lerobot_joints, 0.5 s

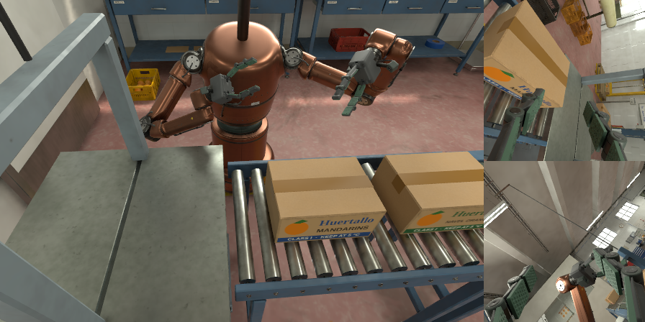R joints 47 45 -28 134 -55 -8 -21, 539 2 317, 38 74 55, 80 3 -60, 91. L joints 59 69 14 100 -88 80 53, 698 275 297, 68 -60 -43, -4 -62 78, 65. Torso joints 113. Camera 1382 -111 740, -71 7 -71, 8 100 1
{"right_j1.pos": 47.0, "right_j2.pos": 44.7, "right_j3.pos": -28.5, "right_j4.pos": 134.3, "right_j5.pos": -55.5, "right_j6.pos": -8.5, "right_j7.pos": -20.8, "right_grip.pos": 66, "left_j1.pos": 59.2, "left_j2.pos": 68.6, "left_j3.pos": 13.6, "left_j4.pos": 100.4, "left_j5.pos": -87.9, "left_j6.pos": 79.7, "left_j7.pos": 52.6, "left_grip.pos": 47, "t1.pos": 113.1}

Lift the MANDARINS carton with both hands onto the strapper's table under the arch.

{"right_j1.pos": 51.2, "right_j2.pos": 18.0, "right_j3.pos": -42.8, "right_j4.pos": 124.7, "right_j5.pos": -63.5, "right_j6.pos": -46.7, "right_j7.pos": -31.1, "right_grip.pos": 66, "left_j1.pos": 63.9, "left_j2.pos": 68.9, "left_j3.pos": 5.9, "left_j4.pos": 94.8, "left_j5.pos": -93.1, "left_j6.pos": 78.8, "left_j7.pos": 63.9, "left_grip.pos": 47, "t1.pos": 113.2}
